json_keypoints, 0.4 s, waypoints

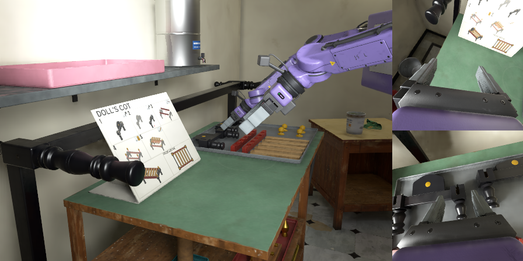R 604 -494 830, 67 -24 -70, -34 -94 0, 64. L 543 258 1015, 70 -10 -71, -14 -99 0, 94. Base. Camera 588 1091 1204, 10 -96 -25, -99 -10 -1
{"right": {"points": [524.3, -464.7, 915.0, 618.6, -454.4, 830.4, 589.8, -533.3, 830.4]}, "left": {"points": [458.7, 269.7, 1099.8, 535.0, 201.4, 1015.1, 550.7, 314.3, 1014.9]}, "base": [0.0, 0.0, 0.000]}

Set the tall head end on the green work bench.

{"right": {"points": [534.6, -468.1, 889.9, 628.3, -458.2, 804.6, 599.3, -537.0, 804.9]}, "left": {"points": [458.9, 269.7, 1099.7, 535.3, 201.4, 1015.0, 550.9, 314.3, 1014.8]}}
